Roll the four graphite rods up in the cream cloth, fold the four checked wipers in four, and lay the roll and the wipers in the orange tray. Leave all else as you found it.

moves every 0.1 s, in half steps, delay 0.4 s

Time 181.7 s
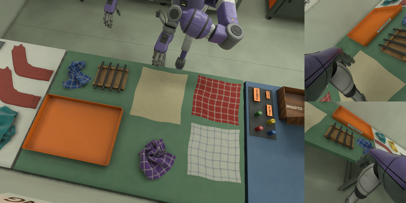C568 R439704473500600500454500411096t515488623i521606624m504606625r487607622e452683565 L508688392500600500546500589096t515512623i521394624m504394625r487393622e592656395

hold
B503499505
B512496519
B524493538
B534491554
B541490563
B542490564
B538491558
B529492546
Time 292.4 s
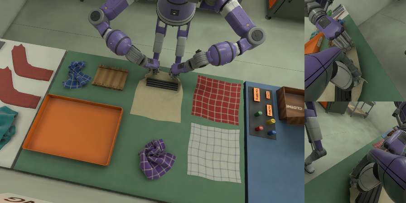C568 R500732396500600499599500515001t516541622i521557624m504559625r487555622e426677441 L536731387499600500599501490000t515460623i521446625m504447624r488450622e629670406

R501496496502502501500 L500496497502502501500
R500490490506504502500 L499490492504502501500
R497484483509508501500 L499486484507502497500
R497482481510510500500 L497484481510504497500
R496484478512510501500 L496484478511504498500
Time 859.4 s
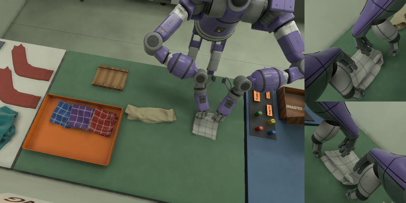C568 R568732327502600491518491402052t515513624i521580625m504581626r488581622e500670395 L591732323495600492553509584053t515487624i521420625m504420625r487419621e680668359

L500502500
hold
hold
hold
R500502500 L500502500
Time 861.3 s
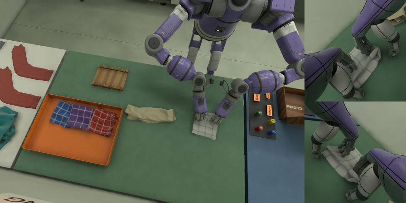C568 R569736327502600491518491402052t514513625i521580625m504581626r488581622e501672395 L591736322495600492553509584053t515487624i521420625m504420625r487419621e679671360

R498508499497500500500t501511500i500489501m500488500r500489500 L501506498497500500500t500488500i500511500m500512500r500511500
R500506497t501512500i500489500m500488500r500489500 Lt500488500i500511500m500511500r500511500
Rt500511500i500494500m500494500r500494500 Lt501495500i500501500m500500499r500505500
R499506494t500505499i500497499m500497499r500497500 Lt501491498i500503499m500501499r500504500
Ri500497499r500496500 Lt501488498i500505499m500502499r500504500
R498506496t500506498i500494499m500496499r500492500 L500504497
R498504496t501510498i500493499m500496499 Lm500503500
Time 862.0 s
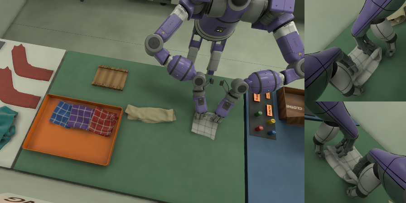C568 R569736326502600490518490402031t515523625i521569626m504569626r488569622e501672395 L591736322495599491553510584035t515478624i521429625m504429625r487430621e679671360

R498504496t501510498i500494499 Lt500496499i500503500m500503500r500503500
R500504497t500497501i500505501m500503501r500506499 L500504500i500503500m500503500
R500504497t499494502i500507501 Lt500499500r500503500
R500506497i500508501r500506500 L501504498t500502501i500501500
Rt499494502i500504501 Lt500503501r500502500
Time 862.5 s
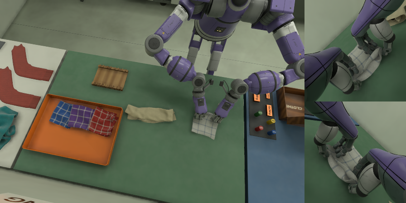C568 R568737325502599490518490402016t516532623i521562624m504564624r488561622e501673394 L591737322495599491553510584018t516466622i521435624m504432625r487434621e679671360

Rt499494501i500499500 L500506500t500503501i500499500
Rt498493501i500498500 L500506500t500503501
Rt498492501 Lt500504502i500498501m500500501
Rt498492502
Rt498491502 Lr500501500
Li500501500m500501500r500502500
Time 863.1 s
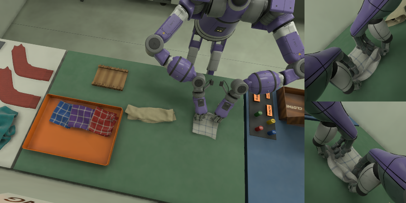C568 R568736325502599490518489402024t516529624i521568626m504568625r488569622e501673394 L591737322495599491553511584017t516467623i521435625m504434625r487438621e679671360

R499508502t498490502
Rt498490501
R498508503497500500500t499502501i500494500m500495500r500495500 L502506501499500502500t500499500i500502500m500502500
R498508503494500498500t500504500 L502506501495500504500t500495499i500505499m500503500
R497510500494502498500i500494500m500495500r500495500 Lt501491497i500507498m500504499r500501500
R498508496t500506500i500494500m500495500r500494500 Lt501491497i500506498m500504499
R497508493i500494500m500495500 L500504497499498502500m500504499r500502500
R497506493t500505500i500493500m500495500r500494500 L500504497
Rt500506500i500493500m500495500r500494500 L501506498500500500500
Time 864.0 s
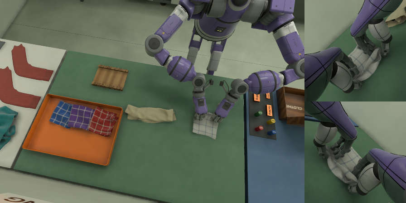C568 R568736325503599487518487402019t515529625i521563626m504564625r488564622e501674395 L591737322493599489553513584012t516465623i521438625m504436625r487440621e680672360

R498504496t499506499i500493499m500495499r500494500 L501506498i499503500
R498506496t499507499i500491498m500494499r500494500 L501506498t500496499
R498506496t499508499m500494500r500494500
Rt500503499i499497499r500494500 Lt500495499i500503499m500502500r500501500
Rm500494499 Li500504499
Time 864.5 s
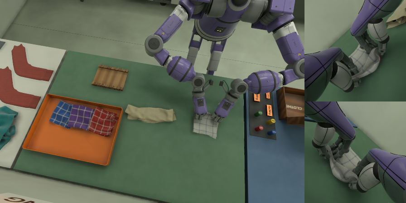C568 R568736324503599486517486402005t516535625i521554627m504556626r487555622e501674395 L591737322492599488552515584006t516461622i521441624m504439624r487442621e680673361

Rt500508498i499495498m500497498 Lm500503500
Rt500513497i500493498m500497498 Lt500494498m500503499r500501500
R497508500t501519495i500491497m501496498 Li500504499
Rt501520493i499490496m501495497 L502506497r500501500
Rt501519494
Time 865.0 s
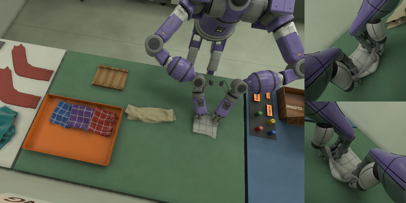C568 R568736323503599486517486403002t515535626i521551626m504552626r487547622e501674395 L590737321492599487552515584005t516460622i521442624m504440625r487443621e680673361

hold
L503506500i500504499
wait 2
R498502499 L501502498m500503499
R498498499 L501496498
R498492499 L501492498
R498488499 L501488498r500501500
R500480497 L501482498t500494498
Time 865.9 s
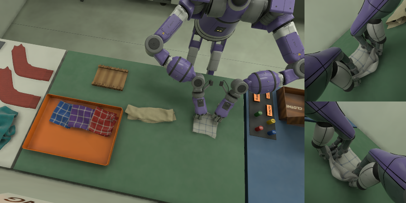C568 R568736323503599486517486403001t516537626i522553626m504553626r487547622e501674395 L591737321492599488552515584004t516460622i521442624m504441624r487444621e680673361

R501474496 L501476496
R501472496 L499472494i500505499
R500474497 L498472496
R497474498 L498474499
R500474497 L500472497t500493498
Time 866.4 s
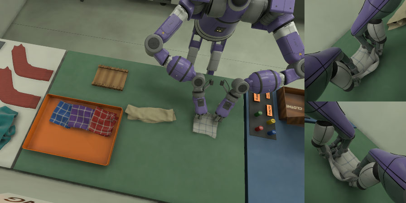C568 R568732323503599486517486403000t516538625i522553626m504553626r487547622e500672395 L591733321493599488552514584003t516460622i521442625m504442624r487445621e680671360

R500474497 L500472497m500503500
R500476497 L500476497i499505498r500501500
R500484497
R500494500 L500494500t500492498i499506498m501503499
R500500500 L500500500r500501500
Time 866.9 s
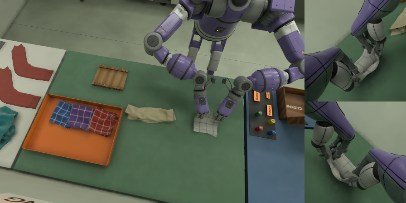C568 R568726322503599486517486402000t516538625i522553626m504553626r487547622e500669394 L590726320493599488552514584003t516460622i521443625m504442624r487445621e681667360

hold
Lt500492497m500504498r500501500
Li500507498r500501500
hold
R500496497 L500496497
R499488494497498500500 L499488494497500500500m500504499e498488496
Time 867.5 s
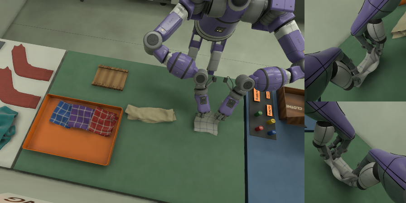C568 R568723322503599486517486402000t516538625i522553626m504553626r487547622e499668394 L590724320493599488552514584002t516460623i521442625m504442625r487447621e681666359

R498478489494498501500e498484496 L498476489
R498470486494500501500 L498468486494500501500
R498458482493500503500 L498456482492500501500t500491497r500501500
R496448478490500503500 L498448479489500502500
R494444477489500502500 L496442475489500502500
R494442477489500502500 L496440475489500502500m500504498
R497442476489500502500e501474496 L496442475489500502500e501470496
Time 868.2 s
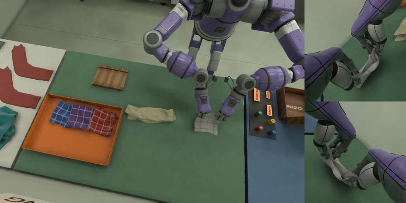C568 R567718319502599483518483403000t516538625i522553626m504553626r487547622e499664393 L590718317492599485552517584002t516460623i521443625m504443625r487447621e681663359

R497442476489500502500e502472494 L497442476489500502500
R496442478489500502500e501474496 L496442478489500502500
R494442477489500502500e500476497 L495440479489500502500
R495442479489500502500 L495444479490500503500
R497452483492500501500 L495454482492500501500
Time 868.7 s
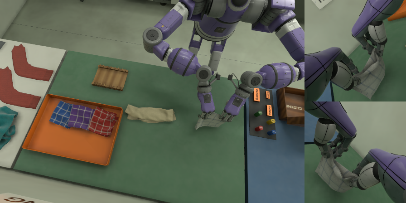C568 R566703312500596473518474405000t516538625i522553626m504553626r487547622e499658392 L589703310490596475552526581002t516460623i521443625m504443625r487448622e681656358

R498462486492500501500 L498462486492500501500
R498474489 L498472489
R499484494497500500500 L499484494497500500500
hold
hold
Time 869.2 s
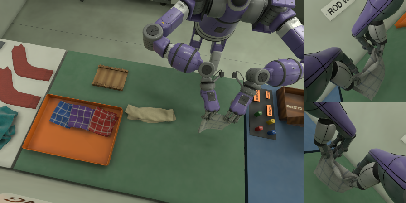C568 R565689307499594465519466408000t516538625i522553626m504553626r487547622e499653391 L588689305489594467551534579002t516460623i521443625m504443625r487448621e680651357

hold
hold
hold
hold
hold
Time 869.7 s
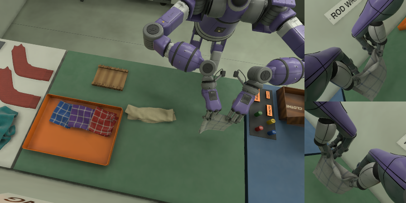C568 R565686306498593463519464409000t516538625i522553626m504553626r487547622e500652391 L587686304488593465551536578002t516460623i521443625m504443625r487448621e680650357

hold
hold
B501497500
B501494500
L498500499 B502491500
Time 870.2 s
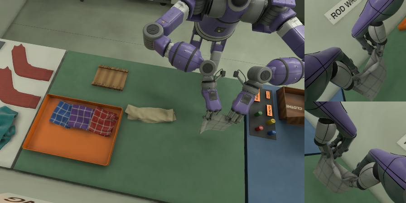C568 R565686306498593463519464409000t516538625i522553626m504553626r487547622e500652391 L587686304488593465551536578002t516460623i521443625m504443625r487448621e680650357

B502489500
B503487500
B503485500
B504482500
B504480500
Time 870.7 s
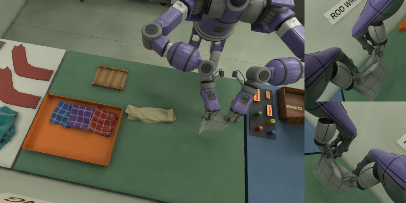C568 R562686306498593463519464409000t516538625i522553626m504553626r487547622e496652391 L585686304488593465551536578002t516460623i521443625m504443625r487448621e677650357

B504478500
B505476500
B506473500
B506472500
B506470500
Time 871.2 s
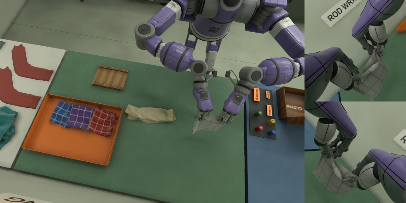C568 R553686306498593463519464409000t516538625i522553626m504553626r487547622e487652391 L576686304488593465551536578002t516460623i521443625m504443625r487448621e667650357

B507468500
B507467500
B507465500
B507464500
B508462500
